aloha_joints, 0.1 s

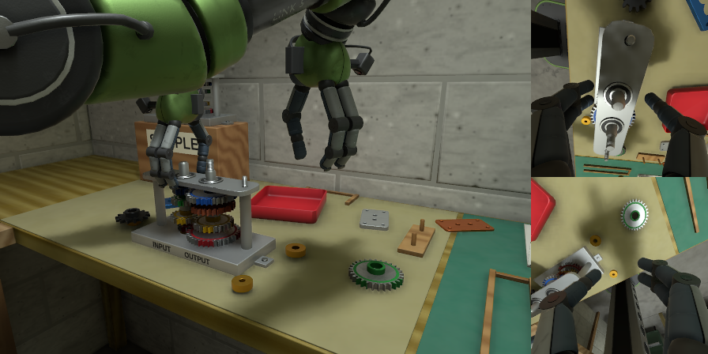R joints 20 -4 118 42 -105 109, 432 -275 187, 0 0 -100, -42 -91 0, 51, tips 0 -34 145, 12 33 147, -12 33 147. L joints -43 0 103 -30 -76 -132, 432 -29 129, 0 1 -100, 100 9 0, 71, tips 0 45 145, 12 -43 147, -12 -44 147. Torso joints 792. Base. Camera -14 -484 286, 81 53 -26, 54 -84 -2
[-0.746, 0.001, 1.805, -0.522, -1.330, -2.305, 0.56, 0.000, 0.045, 0.145, 0.012, -0.043, 0.147, -0.012, -0.044, 0.147, 0.354, -0.066, 2.051, 0.728, -1.834, 1.906, 0.40, 0.000, -0.034, 0.145, 0.012, 0.033, 0.147, -0.012, 0.033, 0.147, 0.792, 0.000, 0.000, 0.000]

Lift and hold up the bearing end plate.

[-0.805, 0.057, 1.764, -0.503, -1.327, -2.327, 0.54, 0.000, 0.042, 0.145, 0.012, -0.041, 0.147, -0.012, -0.042, 0.147, 0.354, -0.067, 2.052, 0.729, -1.834, 1.906, 0.40, 0.000, -0.034, 0.145, 0.012, 0.034, 0.147, -0.012, 0.034, 0.147, 0.792, 0.000, 0.000, 0.000]
